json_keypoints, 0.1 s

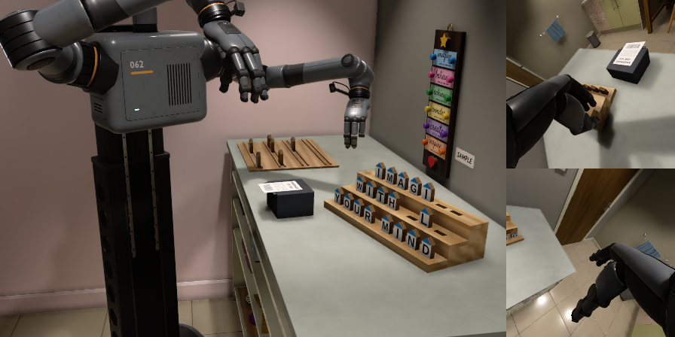R 504 -20 1240, 0 0 -100, 100 0 0, 96, tips 17 -13 122, 29 106 123, 6 107 125, -18 107 121. L 277 556 994, 2 1 -100, -64 77 0, 21, tips 16 -28 123, 25 -65 125, 6 -66 124, -13 -41 67. Base. Camera 1325 -602 1400, -76 57 -30, 60 80 -1
{"right": {"points": [504.1, -20.0, 1360.0, 446.1, -20.0, 1240.1, 562.1, -20.0, 1240.0], "thumb": [16.9, -12.7, 121.9], "index": [29.1, 106.0, 123.5], "middle": [5.6, 107.0, 124.6], "ring": [-18.0, 106.8, 121.1]}, "left": {"points": [275.4, 555.3, 1113.6, 264.3, 571.8, 993.5, 290.2, 540.3, 993.7], "thumb": [16.5, -28.3, 123.4], "index": [25.2, -65.4, 124.6], "middle": [5.6, -65.9, 124.1], "ring": [-13.1, -40.5, 66.8]}, "base": [0.0, 0.0, 0.000]}

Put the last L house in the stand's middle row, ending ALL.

{"right": {"points": [504.9, -20.3, 1359.6, 446.9, -20.3, 1239.6, 562.9, -20.3, 1239.6], "thumb": [16.8, -12.7, 121.9]}, "left": {"points": [216.4, 573.8, 1109.4, 200.8, 586.8, 989.4, 232.7, 561.4, 989.5], "thumb": [16.7, -29.0, 123.4], "index": [25.1, -65.3, 124.6], "middle": [5.6, -66.0, 124.1], "ring": [-13.2, -40.5, 66.1]}, "base": [0.1, 0.0, 0.000]}
